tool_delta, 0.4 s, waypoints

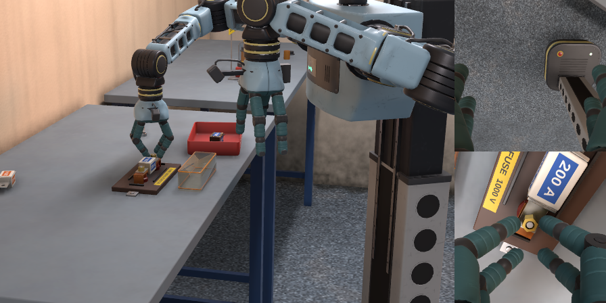R -185 562 1798, 0 100 0, -97 0 -25, 16, tips 18 -17 131, 19 16 131, -19 15 131, -19 -15 131. L 57 360 1235, 0 100 0, -24 0 97, 112, tips 19 66 131, 19 -66 131, -19 -66 131, -19 66 131. Base. Camera 1466, 0 30 95, 100 0 0

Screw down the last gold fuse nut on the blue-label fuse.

R502511500500500431501t500500500i500500500m500501500r500499500 L500500500 B500500500
